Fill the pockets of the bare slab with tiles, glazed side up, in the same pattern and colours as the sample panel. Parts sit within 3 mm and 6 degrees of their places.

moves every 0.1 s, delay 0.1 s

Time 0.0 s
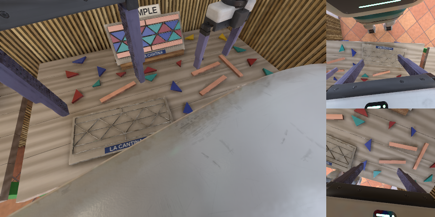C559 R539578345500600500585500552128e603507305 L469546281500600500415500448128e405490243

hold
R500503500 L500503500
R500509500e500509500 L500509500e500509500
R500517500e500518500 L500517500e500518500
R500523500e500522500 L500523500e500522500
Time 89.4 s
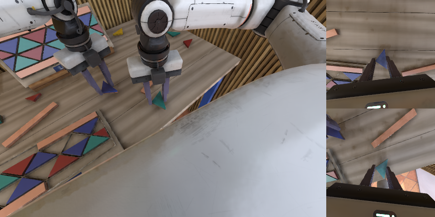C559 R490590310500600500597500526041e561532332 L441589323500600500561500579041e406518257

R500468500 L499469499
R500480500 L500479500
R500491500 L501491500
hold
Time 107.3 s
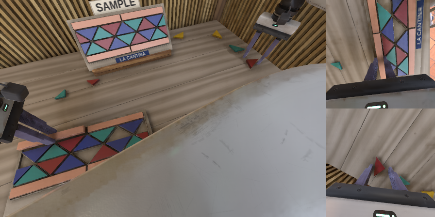C559 R601601375500600500426500567058e613533301 L409597277500600500530500405022e372523212

R501506499 L499506500
R500503500 L500504500
L500503500
R500501500500500500460 L500502500500500500510
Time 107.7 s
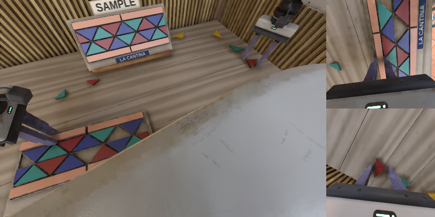C559 R601603375500600500426500567058e613533300 L409599277500600500530500405022e372524212

R500500500500500500460 L500500500500500500507
R500500500500500500460
hold
L500500500
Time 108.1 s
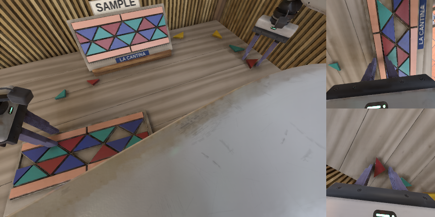C559 R601603375500600500426500567041e613533300 L409599277500600500530500405032e372524212

R500500500500500500460
R500498500 L500499500
R497486498 L500491501
R492474495500501500500 L499483503500499500515
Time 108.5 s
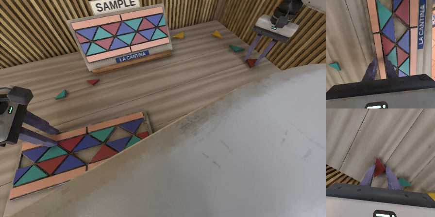C559 R601602374500600500426500567040e613533300 L409598277500600500530500405029e372524212

R479472486500503500500 L498481507500496500500
R464477477499504500500 L496484511500494500500
R453485470499505500500 L495490515500492500500
R447493466499505500500 L494496517500491500500e504493510
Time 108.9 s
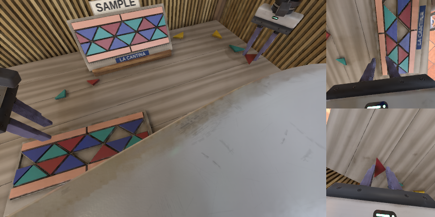C559 R587591365501600501430500571040e615531296 L408590282500600500539500408044e373521215

R444498464499505501500 L494499518500491500500e505496513
R443500464499506501500 L494500518500491500500e504499511
R443500464499506501500 L494501517500491500500
R443500464499506501500 L494500518501491501500
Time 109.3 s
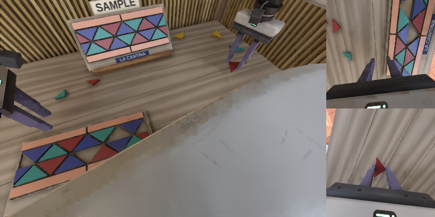C559 R562590350501600501436500577040e615531297 L405590290500600499551499414044e375520221

R444501464499506501500 L494500518501491501500
R444501464499506501500 L494500518501491500500
R443501464499505501500e476504530 L494500518500491500500e503501506
R443500464499505501500e469502534 L494500518500491500500e506501512
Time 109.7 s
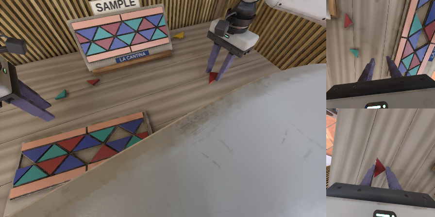C559 R538591334501600501443500582040e607534307 L402591297500600500563500422044e378521226

R443500464499506501500e462503536 L494500518500491500500e507499512
R444501464499506501500e455505536 L494500518500491501500
R444500463499506501500e447504535 L494500518501491501500
R443500463499506501500e439503533 L494501517501492500500
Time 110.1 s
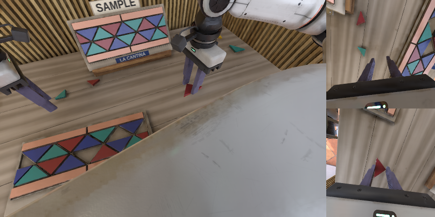C559 R513591318500600501451499587040e587536323 L400591305500600499573500432044e381521233

R443501464499505500500 L494500517501491500500
R444500465499505500500 L494499518500491500500
R444499464499506501500 L494498518500491500500
R445500464500506501500 L494501517500491501500
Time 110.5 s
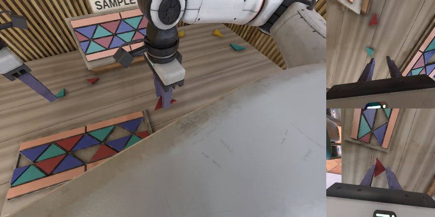C559 R489589302501600500459500591040e556534333 L397589313501600499582499442044e386520239

R444501465500506501500 L494502518501491501500
R444502465500506501500 L494505518501491500500
R450506468499505501500 L495511516501492500500
R458510473499504502500 L496517513500494501500
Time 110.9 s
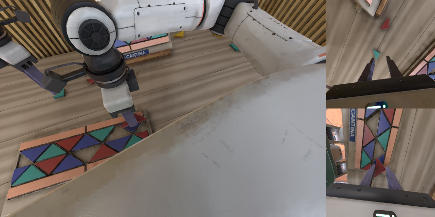C559 R468589289501600501466500594040e532534331 L395590320501600500588499453044e390522244

R472512483 L497521509500496501500
R486512493500501501500 L498521505
R494508498 L499513502501499500500
hold
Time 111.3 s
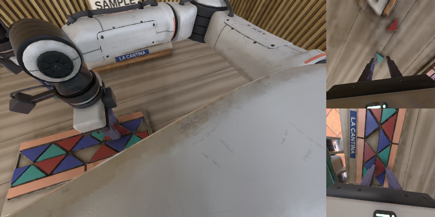C559 R458594282500600500469500595040e518536326 L394599323500600500590500457044e393527248

hold
hold
R501504501500501500500 L500504500
R501507501 L500508499
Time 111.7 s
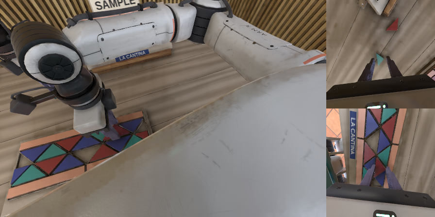C559 R458595282500600500469500595040e518536326 L393599323500600500591500458044e393527248

R501507501500501500500 L500507499
R500504500 L500503500
R500502500
R500501500500500500510 L500501500500500500460
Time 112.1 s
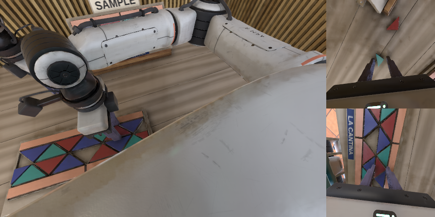C559 R458597283500600500470500595040e518538326 L393602323500600500591500458044e392528248

R500501500500500500508 L500501500500500500460
R500500500 L500500500500500500460
L500500500500500500468
R500498501 L501497500
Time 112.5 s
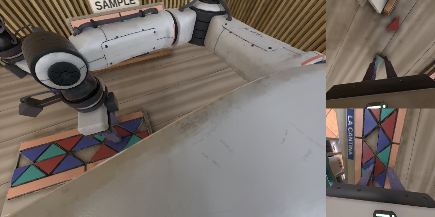C559 R458598283500600500470500595050e519538326 L393602323500600500591500458027e392528248

R502490502500501500500 L503486499
R507482505500502500500 L508474496
R519479514500505500500 L522471490
R530480524500509500500 L537476484500501500500
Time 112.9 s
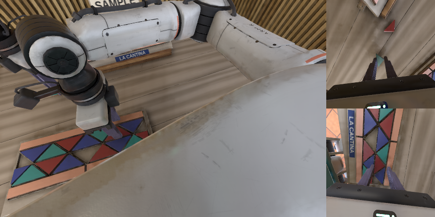C559 R460592284500600500473500596048e520536327 L396594322500600500591500458027e392525247

R539484532500512500500 L549485480
R544488535500513500500 L555493476499501500500
R546491536500514499500 L557498475
R546493536500514499500 L558500475499501499500
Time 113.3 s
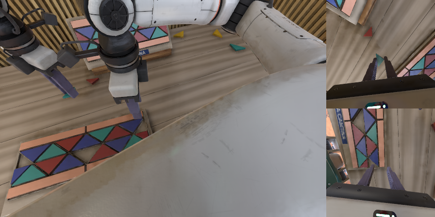C559 R478585299499600500491499600048e540533332 L418589312499600501590501456027e389519243

R546493536500514499500 L558500475
R547493537500514499500e558495491 L558500475e512492510
R546493537500514499500 L558500475499501499500e516490513
R546493536500514499500 L558501475e519493516
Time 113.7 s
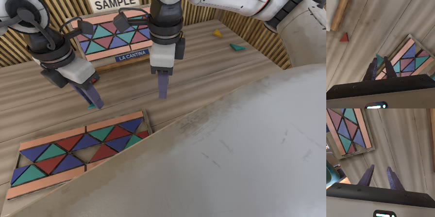C559 R501582317499600500515500599048e573532329 L447589300499600500589501455027e394515247

R546492537500514499500 L558501475
R546492537500514499500 L556502476500501499500
R546493536500514499500 L551506478
R544494535501513499500 L543509481
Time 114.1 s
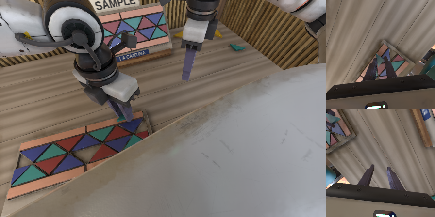C559 R521579333499600499536501593048e592532320 L471590290499600500589501454027e405513255

R533495527501510499500 L528512488
R521496517501506500500 L513512495
R510498508501503500500 L504507498
L501502499500501500500
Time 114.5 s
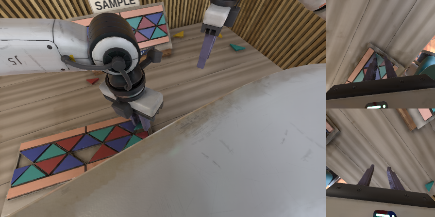C559 R532577341499600500546500589048e599532315 L479595286500600500589500454027e410515259

R500500500500500499500
hold
hold
L500503501500499500500
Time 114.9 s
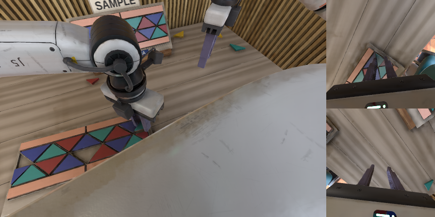C559 R532577341500600500546500589048e599532315 L479595286500600500588500453027e410515259

L501507502500498500500
L501507502
L500505501
hold
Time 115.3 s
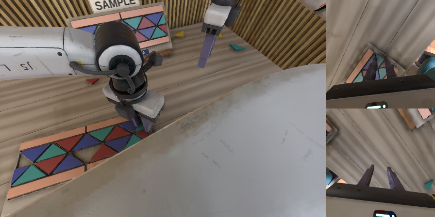C559 R532577341500600500546500589048e599532315 L479597287500600500589500455027e410516259

L500501500500500500510
L500500500500500500507
hold
hold
hold
